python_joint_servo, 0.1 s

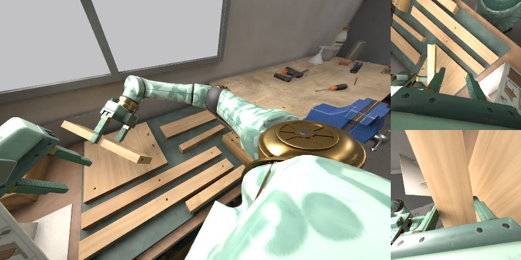R joints 86 47 -68 83 -74 85 -11, 573 -146 159, -9 85 -52, 17 -50 -85, 75. L joints 120 19 -87 103 -97 87 -121, 458 -41 227, -1 -36 -93, -1 93 -36, 50. Torso joints 203. Base. Head -56 42. Camera 176 -69 471, 41 -61 -67, -83 -56 0
right.servo_j([1.498, 0.824, -1.187, 1.447, -1.299, 1.478, -0.196])
right.gripper.move(0.075)
left.servo_j([2.098, 0.333, -1.525, 1.789, -1.688, 1.522, -2.116])
left.gripper.move(0.050)
torso.move(0.203)
base.move(0.000, 0.000, 0.000)
head.move(-0.977, 0.739)

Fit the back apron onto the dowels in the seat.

right.servo_j([1.440, 0.794, -1.151, 1.551, -1.208, 1.249, 0.047])
right.gripper.move(0.064)
left.servo_j([2.100, 0.334, -1.524, 1.791, -1.688, 1.523, -2.115])
